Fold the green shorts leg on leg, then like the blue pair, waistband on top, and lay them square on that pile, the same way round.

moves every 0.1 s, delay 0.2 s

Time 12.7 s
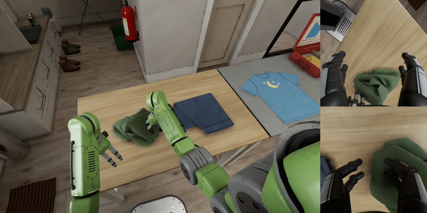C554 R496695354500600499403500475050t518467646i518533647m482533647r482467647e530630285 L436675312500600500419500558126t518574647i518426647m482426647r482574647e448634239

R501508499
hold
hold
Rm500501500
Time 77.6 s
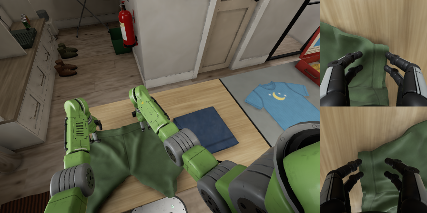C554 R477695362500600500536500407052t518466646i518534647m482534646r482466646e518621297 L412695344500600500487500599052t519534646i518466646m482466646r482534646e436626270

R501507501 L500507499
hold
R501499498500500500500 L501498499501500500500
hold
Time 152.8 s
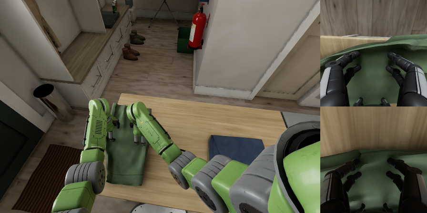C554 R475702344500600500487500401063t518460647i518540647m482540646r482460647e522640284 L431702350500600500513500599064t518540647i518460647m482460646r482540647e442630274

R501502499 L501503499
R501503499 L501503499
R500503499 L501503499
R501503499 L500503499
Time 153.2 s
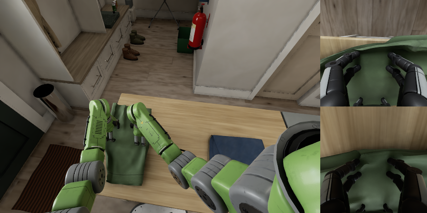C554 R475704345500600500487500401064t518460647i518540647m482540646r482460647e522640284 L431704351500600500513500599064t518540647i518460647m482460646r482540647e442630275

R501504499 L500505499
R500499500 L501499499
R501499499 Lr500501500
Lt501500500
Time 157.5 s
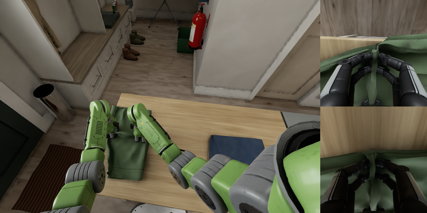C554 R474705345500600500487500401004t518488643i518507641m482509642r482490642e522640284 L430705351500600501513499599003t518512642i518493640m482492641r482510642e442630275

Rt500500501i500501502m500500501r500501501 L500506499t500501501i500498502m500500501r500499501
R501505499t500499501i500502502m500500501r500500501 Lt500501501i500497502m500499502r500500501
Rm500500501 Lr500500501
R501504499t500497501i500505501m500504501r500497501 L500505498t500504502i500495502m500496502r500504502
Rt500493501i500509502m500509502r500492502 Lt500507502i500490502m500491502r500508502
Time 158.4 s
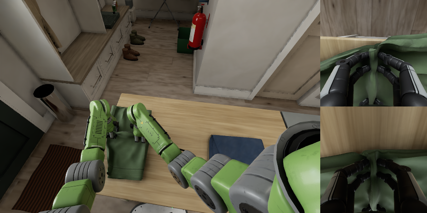C554 R474705346500600500487500401018t518481645i518516645m482516645r482485645e522640285 L430705352500600501513499599018t518517645i518484645m482485645r482516645e442630276

R502504498t500506498i500492498m500492498r500508498 Lt500494499i500509498m500509498r500491498
Rt500514495i500481493m500481493r500519493 Lt500485495i500522492m500522492r500478492
Rt500520492i500473488m500473488r500527487 Lt500478490i500530485m500530485r500470485
R501503499t500522490i500471484m500471484r500530484 Lt500478489i500530483m500530483r500469482
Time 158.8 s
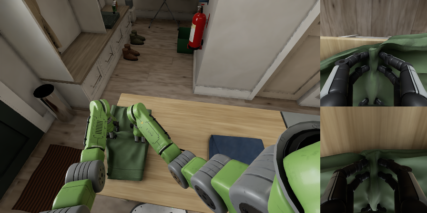C554 R474705346500600500487500401017t518482645i518515645m482515645r482485645e522640285 L430705352500600501513499599016t518517645i518485645m482486644r482515645e442630276

Rt500521489i500472483m500471482r500531482 L500504497t500481491i500525486m500526486r500473485
R501503498t500520490i500474485m500473484r500529484 Lt500483492i500523488m500524488r500475487
Rt500518492i500476488m500475487r500526486 L500505497t500485493i500521489m500522489r500477488
R501504498t501516493i500479489m500478489r500524488 Lt500487494i500519491m500519491r500479490
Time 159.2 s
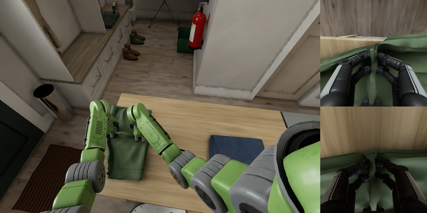C554 R474705345500600500487500401003t518488643i518507642m482509642r482491643e522640284 L430705351500600501513499599003t518511643i518492642m482492642r482510643e442630275

Rt501514494i500481490m500479490r500522489 Lt500489496i500516493m500517493r500481492
Rt500520490i500473484m500472484r500530483 Lt500483492i500523488m500524487r500474487
R501505498t500528483i500464474m500462473r500539472 Lt500473484i500536475m500536474r500462473
Rt500529482i500463473m500462472r500540471 L501505497t500471482i500538473m500538472r500460471
hold
Ri500463473m500462472
R501504498
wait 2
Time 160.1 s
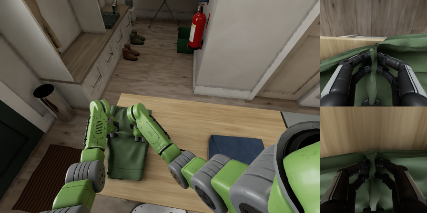C554 R474705345500600501487501401003t518488644i518507642m482508643r482491643e522640285 L430705352500600501513499599003t518510644i518492643m482493643r482510643e442630276

R501502498 L500503497
R501499498 L500500497m500538472
R501494499 L500496498i500538472
R501490499 L501491498
R501487499 L501487498500501500500
R501486498 L501485498
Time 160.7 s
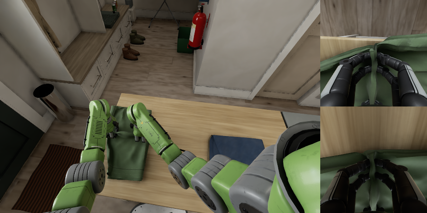C554 R475703345500600500487500401003t518488644i518507642m482508643r482491643e522640283 L431704350500600500513500599002t518510644i518492643m482493643r482510643e442630274

R501486499 L500485499499500500500
R501486500 L500486499
R500486500 L500486500r500460471
R500486499 L501487499
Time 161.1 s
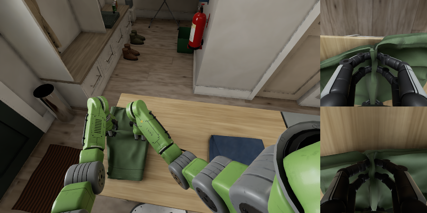C554 R475698345500600500487500401003t518488644i518507642m482507643r482490644e522640284 L431698351500600500513500599002t518510644i518492643m482493643r482510643e442629274

R500487499 L501487499
R501488499 L500488499
R501490499 L500490499
R501493500 L500493499
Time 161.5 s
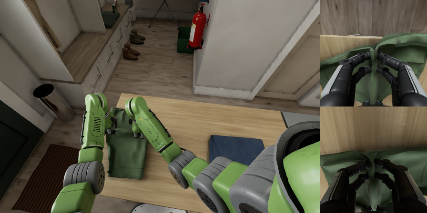C554 R475692344500600500487500401003t518488644i518507642m482507643r482490644e522639284 L431693350500600500513500599002t518510644i518492643m482493643r482510643e443628274

R501496500499500500500
L501498500
L501499499
hold
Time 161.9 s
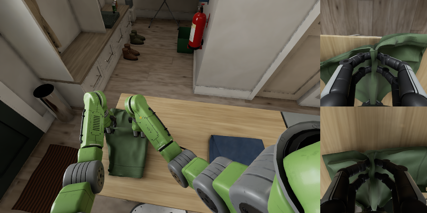C554 R475690345500600499487499401003t518488644i518507642m482507643r482490644e522639285 L430690350500600500513500599002t518510644i518492643m482493643r482510643e442628274

hold
hold
R500495498501500500500 L501495499
R500489498 L501489499
R501483499502500500500 L500483499501500500500
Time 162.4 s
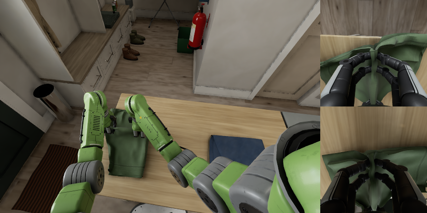C554 R475690345500600499487499401003t518488644i518507642m482507643r482490644e522639285 L431690350500600499513501599002t518510644i518492643m482493643r482510643e442628274

R501479499502500500500 L500478498502500500500
R501476498502500500500 L501475498503500499500
R502474498503500499500 L502473498503500499500
R502473498503499499500 L502473498502500500500
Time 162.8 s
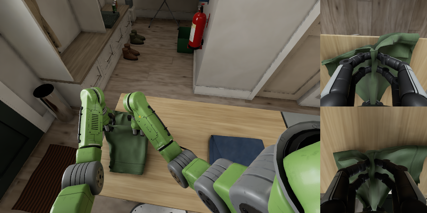C554 R475682344500600502487502401003t518488644i518507642m482507642r482490644e522638284 L431682350500600502513498599002t518510644i518492643m482493643r482510643e443627273

R502473498502499499500 L502473498502500500500
R502473498502500500500 L502473498502500500500
R502474498503500500500 L502474497502499500500
R503474497504499499500 L503473497504499500500
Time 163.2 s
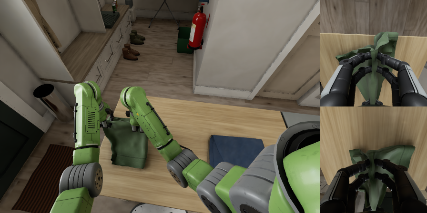C554 R475670344501600506488506401003t518488644i518507642m482507642r482490644e521636284 L431671350501600506513494599002t518511644i518492643m482493643r482510643e443624271

R504474497505499499500r500541470 L504474496505499499500
R507475496506498499500m500463473 L506474494506498499500
R509474495506498499500 L509474493506498499500
R512474495507498499500 L512474492506498500500
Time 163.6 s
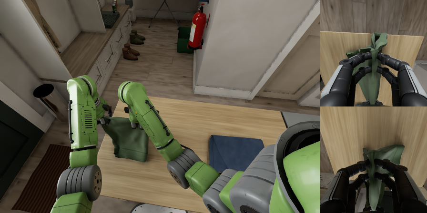C554 R477659343501599513489513402002t518488644i518507642m482507642r482490644e521633283 L433659349502599513511487599002t518511644i518492643m482493643r482510644e443622269

R513475495507498499500 L512475492507498500500
R514477494507498499500 L513476491507498499500
R515477494507498499500 L514477490506498499500
R515478494506498499500 L515478490506497499500r500459470
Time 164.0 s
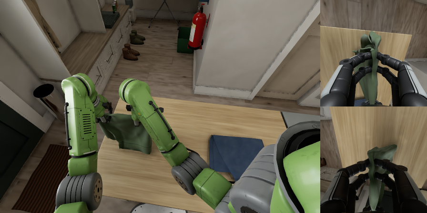C554 R481649342501597523492523403002t518488644i518507642m482507642r482490644e524628279 L437649346502597523508477597002t518511644i518493643m482493643r482510644e445622264

R515480494506497499500 L515480489506497500500
R515482494506496499500 L515481487506496500500
R516483493506495499500 L516483486505495500500
R516485493505495499500 L515485486505495500500
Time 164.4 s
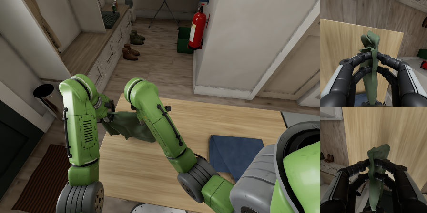C554 R488640340501595533497533406002t518488644i518507642m482507642r482490644e528626274 L443640342501595532504468595002t518511644i518493642m482493643r482510644e447623258

R514488494504496500500t500529482 L514487486504496500500i500537473
R511491495503497500500 L511490489503497500500
R508493496503498499500 L508494492502497500500
R505496498 L505497495
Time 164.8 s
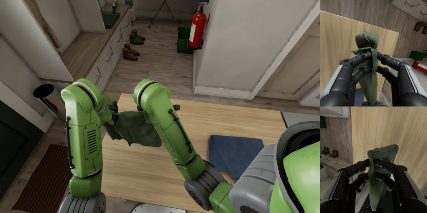C554 R494634338498592539503539408002t518488644i518506642m482507642r482490644e533626269 L449633337499592539497461592002t518511644i518493642m482493643r482510644e449623253

Re511483487 L501498498
Re510483488
Re510483488
Re510483488
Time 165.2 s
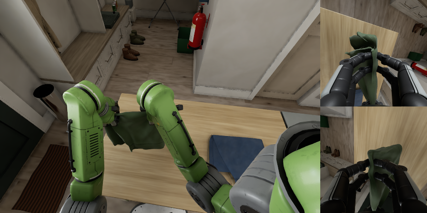C554 R496632338498591541504541409002t518488644i518506642m482507642r482490644e534626268 L451632335498592540495460592002t518511644i518493642m482493643r482510644e450624251

hold
R500499498
Re510483488
R500500498
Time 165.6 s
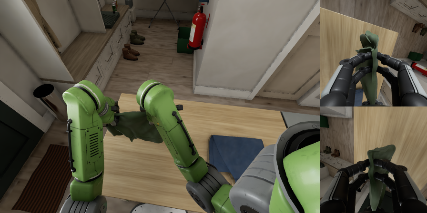C554 R495633337498591541504541409002t518488644i518506642m482507642r482490644e534626267 L451632335498592540495460592002t518511644i518493642m482493643r482510644e450624251

hold
hold
hold
hold
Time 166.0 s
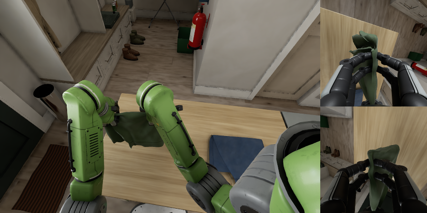C554 R495633337498591541504541409002t518488644i518506642m482507642r482490644e534626267 L451632335498592540495460592002t518511644i518493642m482493643r482510644e450624251

hold
hold
hold
hold
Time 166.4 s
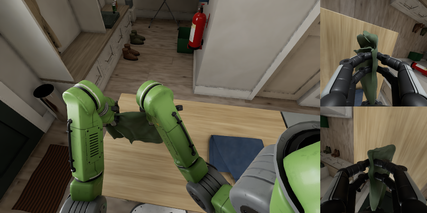C554 R495633337498591541504541409002t518488644i518506642m482507642r482490644e534626267 L451632335498592540495460592002t518511644i518493642m482493643r482510644e450624251

hold
hold
hold
hold
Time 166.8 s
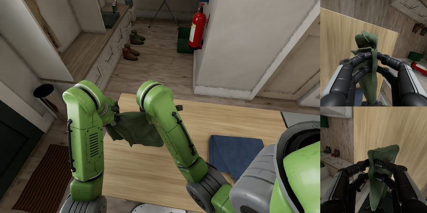C554 R495633337498591541504541409002t518488644i518506642m482507642r482490644e534626267 L451632335498592540495460592002t518511644i518493642m482493643r482510644e450624251

hold
hold
hold
hold
